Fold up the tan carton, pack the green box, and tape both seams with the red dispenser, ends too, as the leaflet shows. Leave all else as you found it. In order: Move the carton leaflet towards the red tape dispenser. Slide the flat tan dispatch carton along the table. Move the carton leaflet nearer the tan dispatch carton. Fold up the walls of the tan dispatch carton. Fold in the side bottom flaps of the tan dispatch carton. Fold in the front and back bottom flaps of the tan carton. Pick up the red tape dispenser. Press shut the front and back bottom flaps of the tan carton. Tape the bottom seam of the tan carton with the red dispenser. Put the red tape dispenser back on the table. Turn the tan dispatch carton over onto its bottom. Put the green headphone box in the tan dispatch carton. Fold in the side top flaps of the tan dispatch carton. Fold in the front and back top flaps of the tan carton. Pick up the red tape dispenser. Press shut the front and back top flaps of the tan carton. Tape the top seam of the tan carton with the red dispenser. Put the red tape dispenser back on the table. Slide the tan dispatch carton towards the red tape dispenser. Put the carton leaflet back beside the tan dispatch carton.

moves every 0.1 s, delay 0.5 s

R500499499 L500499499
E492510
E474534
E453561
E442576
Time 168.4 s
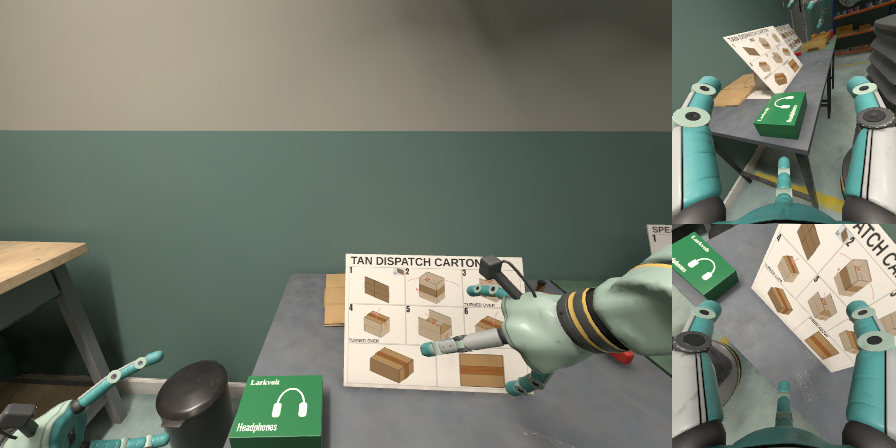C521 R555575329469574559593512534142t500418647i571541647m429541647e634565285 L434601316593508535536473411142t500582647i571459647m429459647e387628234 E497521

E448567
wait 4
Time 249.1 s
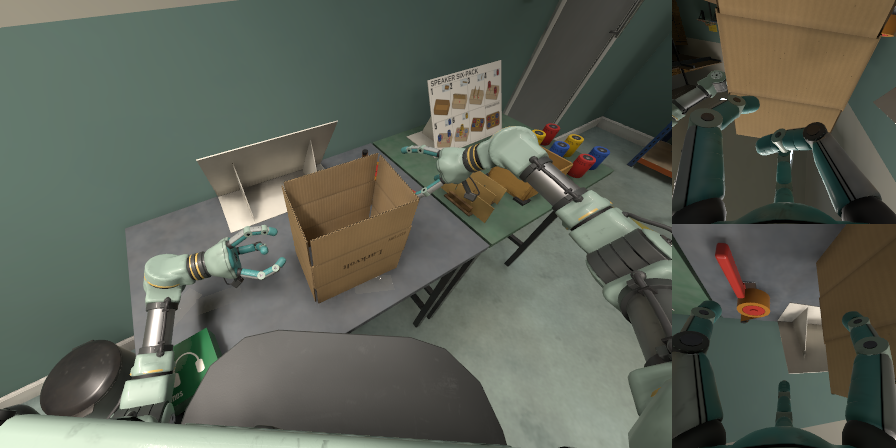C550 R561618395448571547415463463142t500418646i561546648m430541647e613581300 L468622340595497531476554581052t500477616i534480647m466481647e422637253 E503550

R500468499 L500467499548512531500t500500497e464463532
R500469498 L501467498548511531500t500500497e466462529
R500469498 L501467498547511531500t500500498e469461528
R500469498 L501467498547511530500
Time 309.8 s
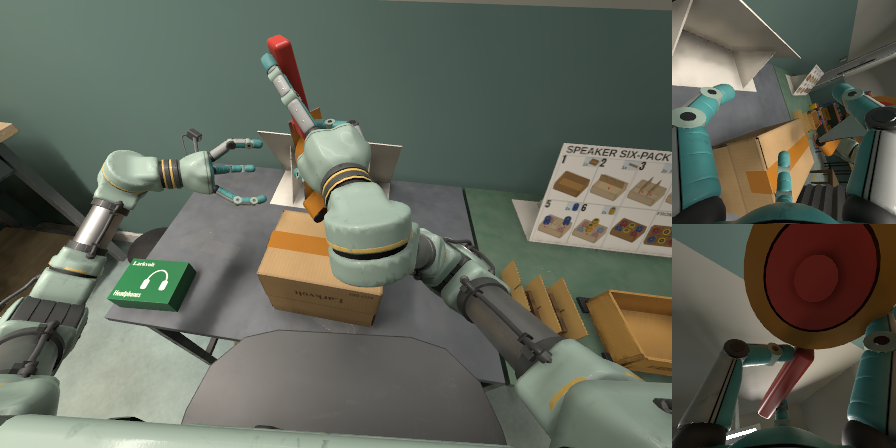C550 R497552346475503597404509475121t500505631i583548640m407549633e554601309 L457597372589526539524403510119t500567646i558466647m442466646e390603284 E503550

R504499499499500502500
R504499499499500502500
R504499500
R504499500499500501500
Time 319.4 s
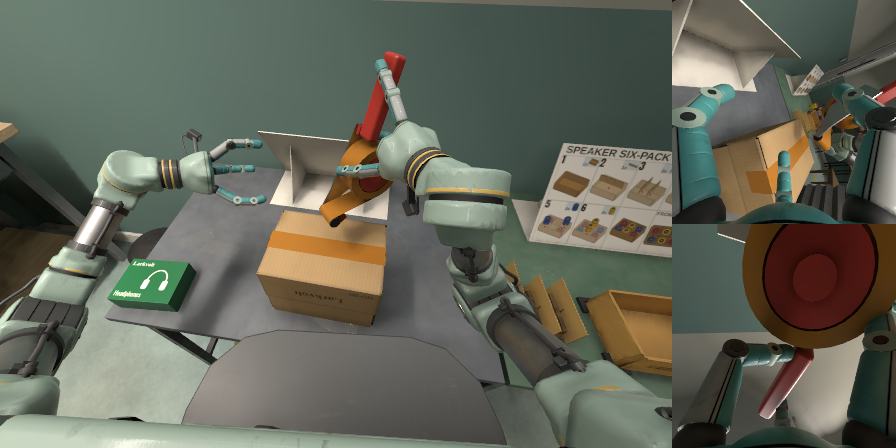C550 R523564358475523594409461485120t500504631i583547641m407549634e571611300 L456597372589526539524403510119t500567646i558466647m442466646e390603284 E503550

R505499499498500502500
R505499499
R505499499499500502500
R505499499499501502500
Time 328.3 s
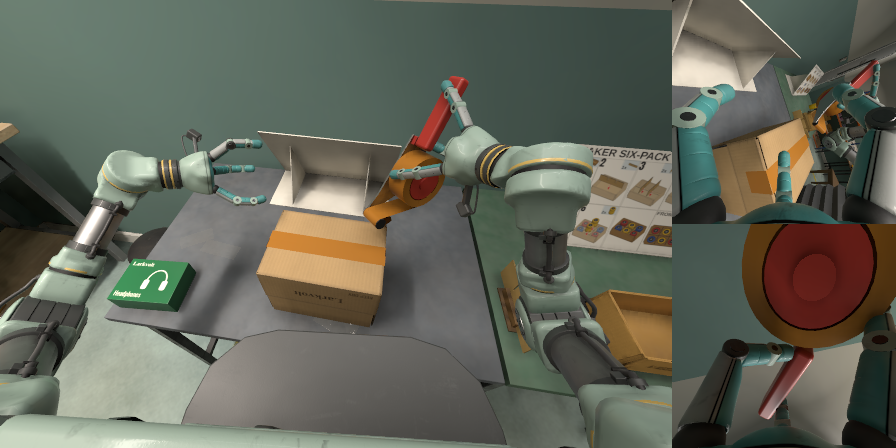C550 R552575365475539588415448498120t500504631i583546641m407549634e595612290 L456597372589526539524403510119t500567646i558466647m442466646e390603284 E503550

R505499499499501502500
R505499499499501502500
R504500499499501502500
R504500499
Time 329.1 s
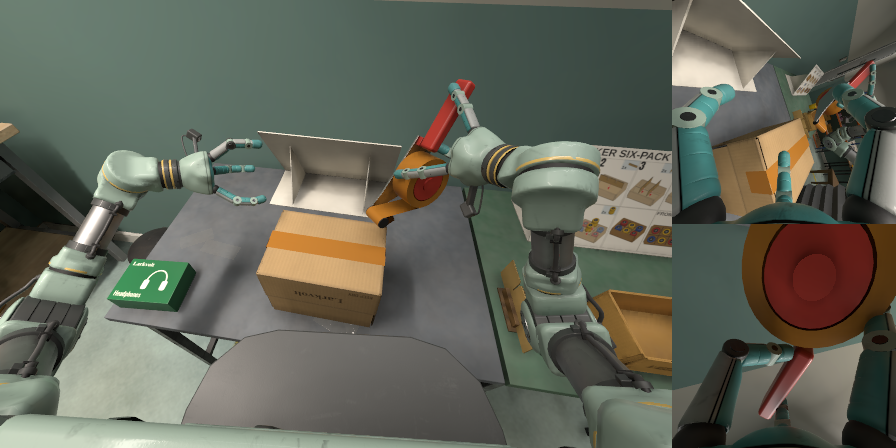C550 R555576365475541588417445501120t500504631i582546641m407549634e597612289 L456597372589526539524403510119t500567646i558466647m442466646e390603284 E503550

R505499499499500501500
R505500499
R504500499499499500500
R504499499499499499500
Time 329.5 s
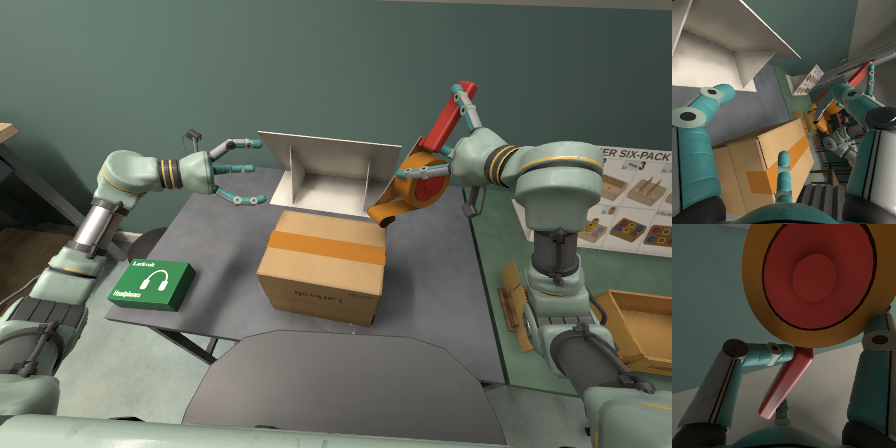C550 R556577366474541587418443503120t500504631i582546641m407549634e598612288 L456597372589526539524403510119t500567646i558466647m442466646e390603284 E503550

R504499499
R504499498500499499500e499502499
R505499498500499499500
R505499498500499498500
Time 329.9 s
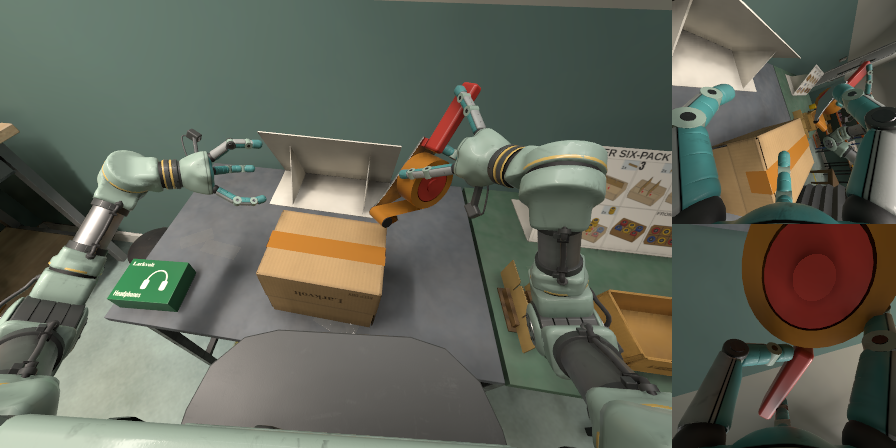C550 R558578366474542587418443503120t500504631i582546641m407549634e599612288 L456597372589526539524403510119t500567646i558466647m442466646e390603284 E503550

R505499499
R505499499500499499500
R505499499500499499500
R505499499500499498500
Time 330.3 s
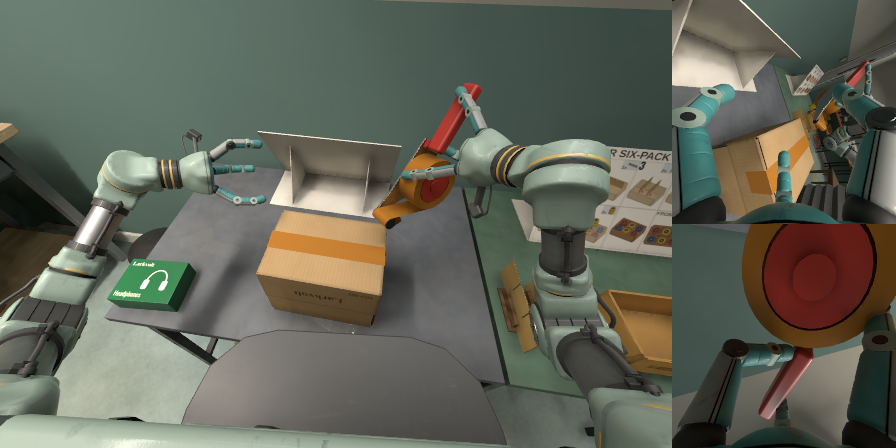C550 R559578366474543587417444503120t500504631i582546641m407549634e600612287 L456597372589526539524403510119t500567646i558466647m442466646e390603284 E503550

R504500499
R504500499499499499500
R504499499499499499500
R504499499
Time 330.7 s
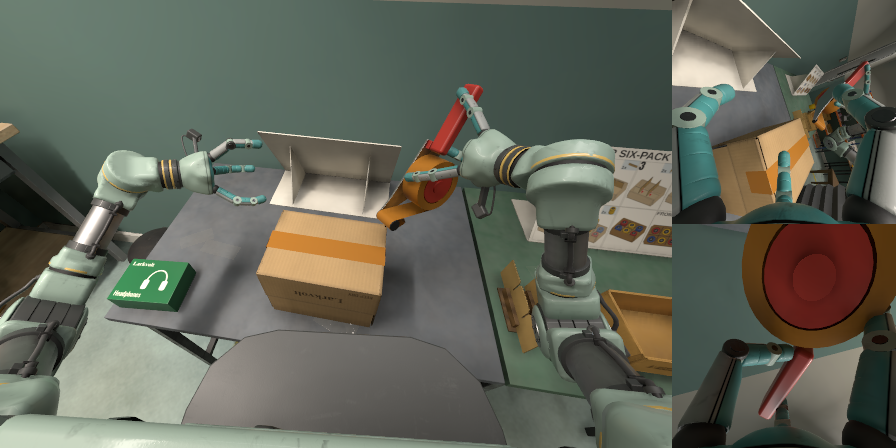C550 R560579366474543586416446502120t500504631i582546641m407549634e600612287 L456597372589526539524403510119t500567646i558466647m442466646e390603284 E503550

R504499499500499498500
R505499499
R505499499500499498500
R505499499
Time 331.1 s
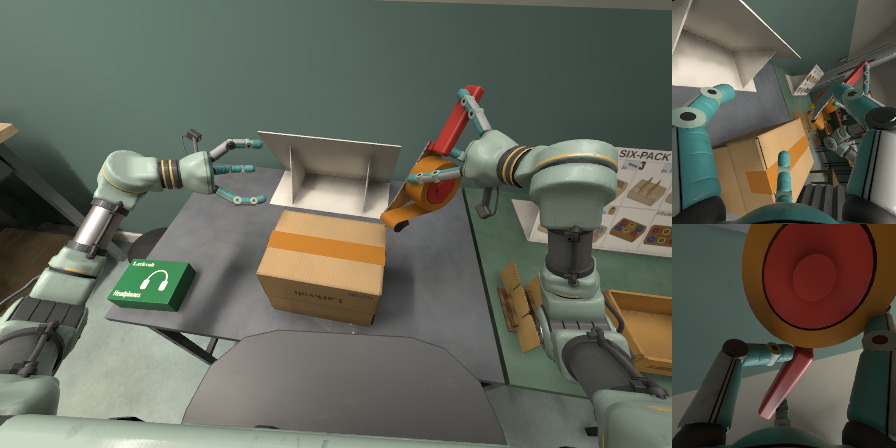C550 R562579367474544586415448501120t500504631i582546641m407549634e602612286 L456597372589526539524403510119t500567646i558466647m442466646e390603284 E503550

R504499499500499499500
R505499499500499499500
R505499498499499499500
R505499498499499499500
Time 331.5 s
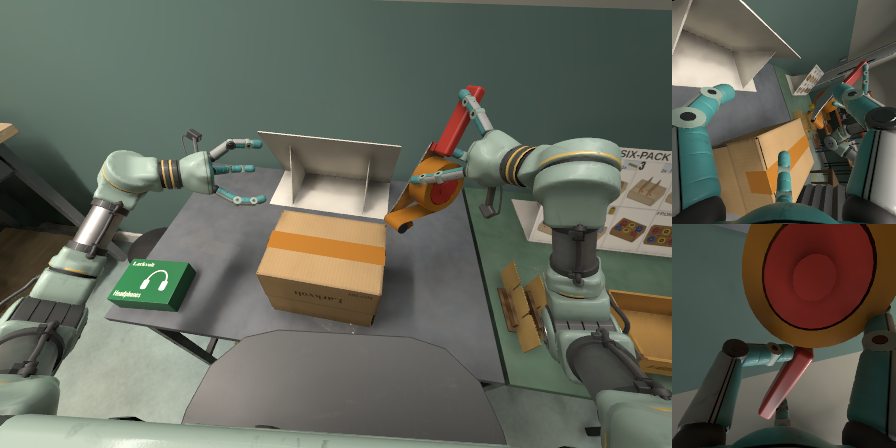C550 R563580367474545586414450500120t500504631i582546641m407549634e603611285 L456597372589526539524403510119t500567646i558466647m442466646e390603284 E503550

R505499499499499498500
R504499499
R504499499500499498500
R504499499
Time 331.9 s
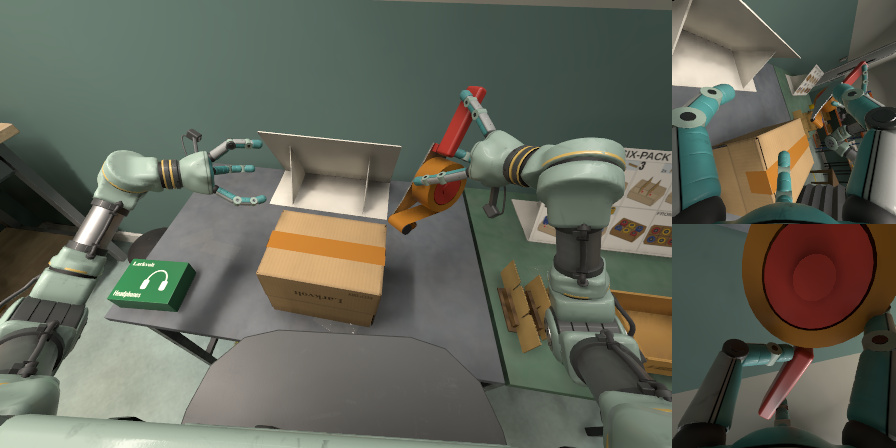C550 R564580367474545585413451499120t500504631i582546641m407549634e604611284 L456597372589526539524403510119t500567646i558466647m442466646e390603284 E503550

R505499499500499499500
R505499499500499499500
R504499498500499499500
R504500499500499498500
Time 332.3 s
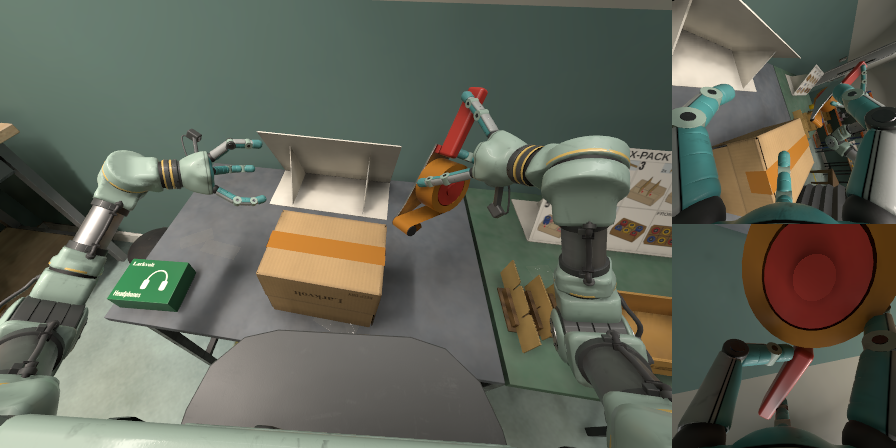C550 R566581367474547585412453499120t500504631i582546641m407549634e606610284 L456597372589526539524403510119t500567646i558466647m442466646e390603284 E503550

R504500499
R505499499499499498500
R505499499
R505499499500499498500
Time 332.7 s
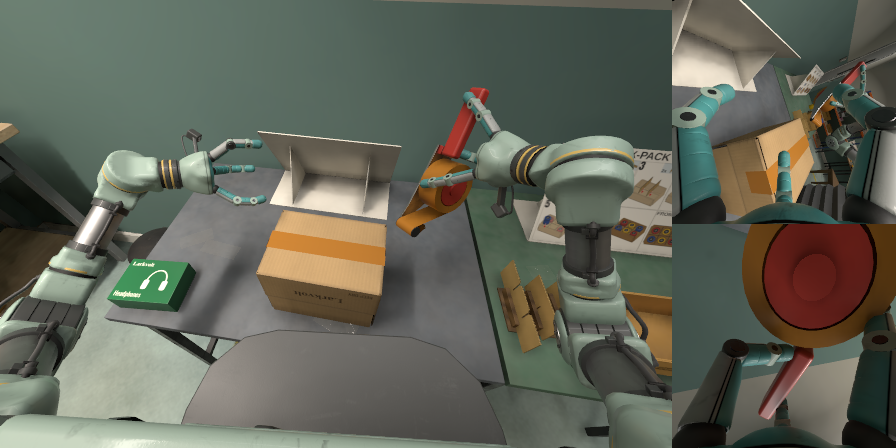C550 R568581367474547584411455497120t500504631i582546641m407549634e607610283 L456597372589526539524403510119t500567646i558466647m442466646e390603284 E503550

R504499499500499499500
R504499498500499499500
R504499498500499499500e499501501
R504499498500499499500
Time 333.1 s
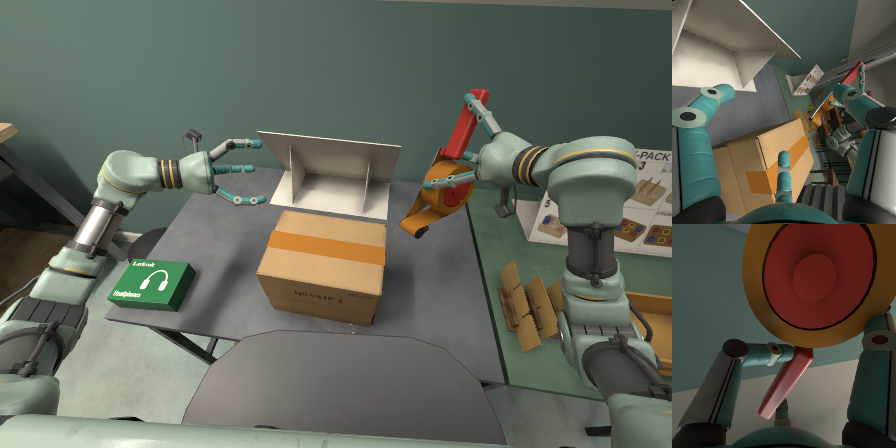C550 R569582367474548584410457496120t500504631i582546641m407549634e608610282 L456597372589526539524403510119t500567646i558466647m442466646e390603284 E503550

R504499499499499499500
hold
R502498499500500499500
hold
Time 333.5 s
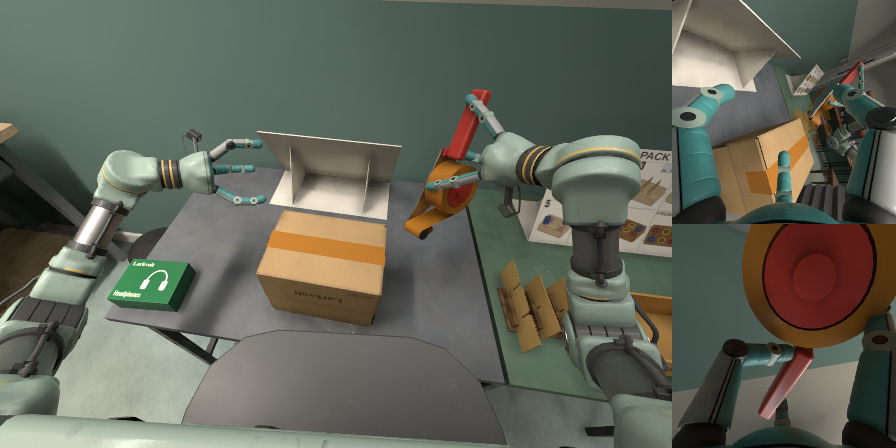C550 R570582368474548584409459495120t500504631i582546641m407549634e609609282 L456597372589526539524403510119t500567646i558466647m442466646e390603284 E503550

R501498498500500500500
hold
hold
R502500501494506510500
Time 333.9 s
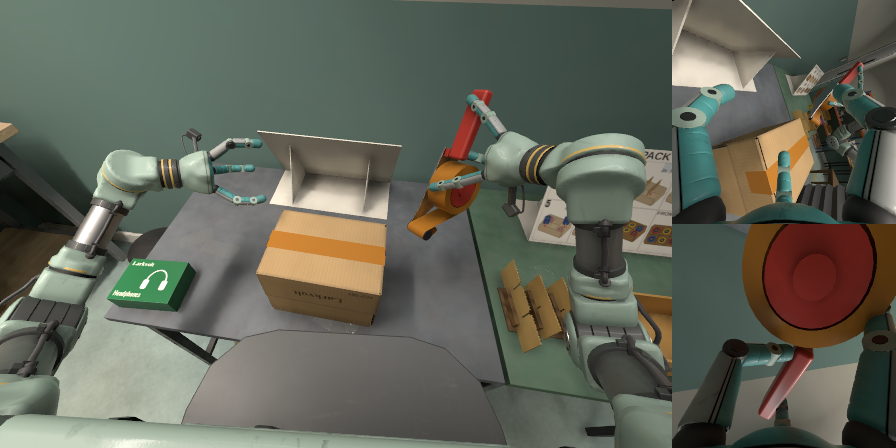C550 R571582368474549583409460494120t500504631i582546641m407549634e609609282 L456596372589526539524403510119t500567646i558466647m442466646e390603284 E503550

R504503503488511520500
R506506504483516528500e497494509
R506506504481517529500
R506505503481518529500
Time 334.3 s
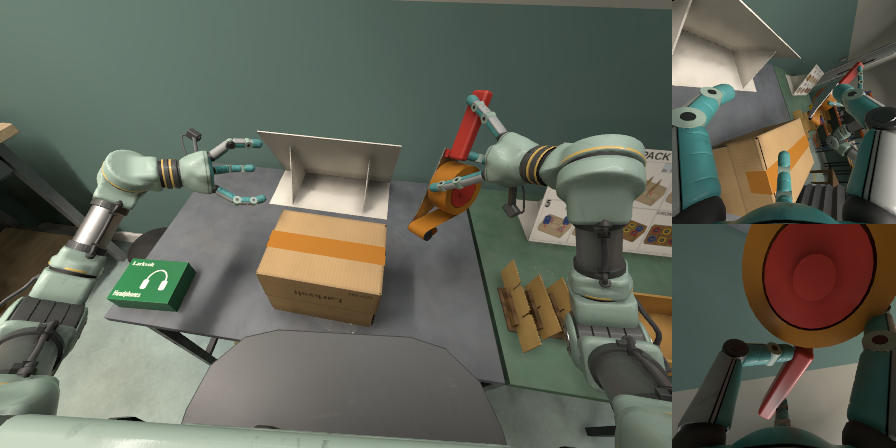C550 R572582368474549583408460494120t500504631i582546641m407549634e609609281 L456596372589526539524403510119t500567646i558466647m442466646e390603284 E503550

R506504503481519528500
R507504502481520528500
R507503502481520527500e502491508
R507503501481520527500
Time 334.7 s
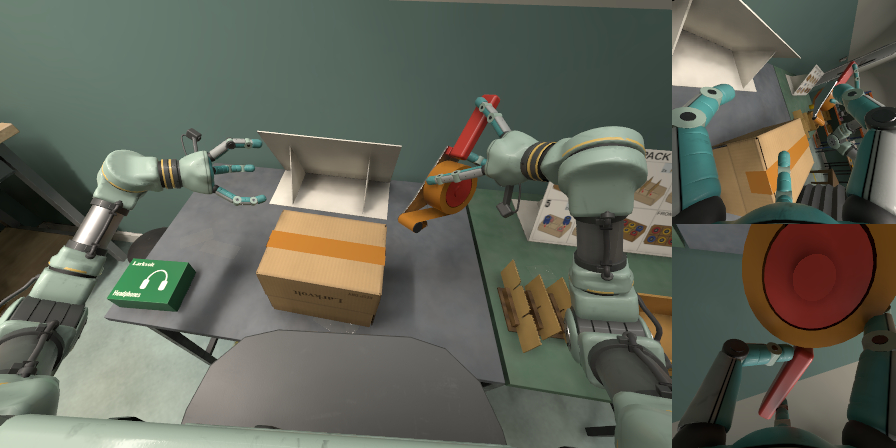C550 R573585369473554580420441512120t500504631i582546641m407549634e610608283 L456597372589526539524403510119t500567646i558466647m442466646e390603284 E503550

R507502501481521527500
R507501501481522526500
R507501501481523526500
R507500500481523525500
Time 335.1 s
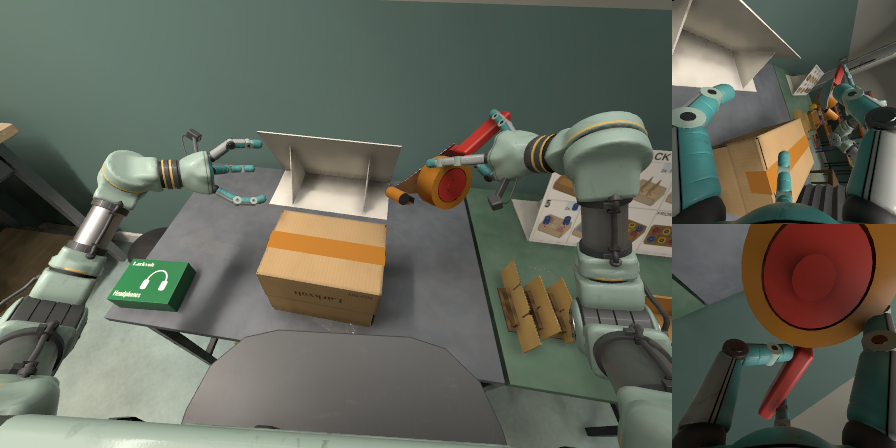C550 R575587370471562573450425543120t500504631i582546641m407549634e611604285 L456597372589526539524403510119t500567646i558466647m442466646e390603284 E503550

R507501499481523525500e505488505
R507499499481523524500e505488505
R507499499480524524500e505488505
R507498499480525523500
